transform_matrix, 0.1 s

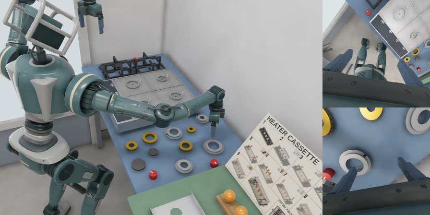R 470 -645 74, 3 -11 -99, 95 31 -1, 100. L 352 22 462, 0 0 -100, 0 -100 0, 110. Base. Camera -634 -951 1066, 68 38 -62, 53 -85 6
right matrix: -0.306 0.952 0.029 0.470 0.946 0.307 -0.107 -0.645 -0.110 -0.005 -0.994 0.074; gripper: 0.100
left matrix: 1.000 0.000 -0.001 0.352 0.000 -1.000 -0.001 0.022 -0.001 0.001 -1.000 0.462; gripper: 0.110
base: 0.000 0.000 0.000

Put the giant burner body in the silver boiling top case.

right matrix: -0.134 0.991 -0.002 0.429 0.990 0.134 -0.038 -0.668 -0.038 -0.008 -0.999 0.074
